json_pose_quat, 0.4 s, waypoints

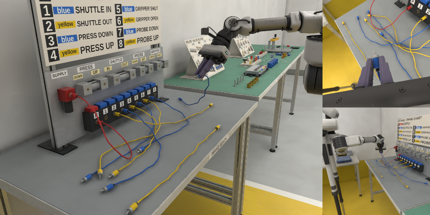R 648 -58 259, 29 65 -71, 91 -41 0, 14. Base. Camera 231 880 488, 50 -80 -33, -85 -53 -3
{"arm": {"position": [0.648, -0.058, 0.259], "rotation": [0.209, -0.777, -0.501, -0.320], "gripper": 0.014}, "base": [0.000, 0.000, 0.000]}

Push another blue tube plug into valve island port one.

{"arm": {"position": [0.750, 0.047, 0.206], "rotation": [0.131, -0.867, -0.318, -0.360], "gripper": 0.000}}
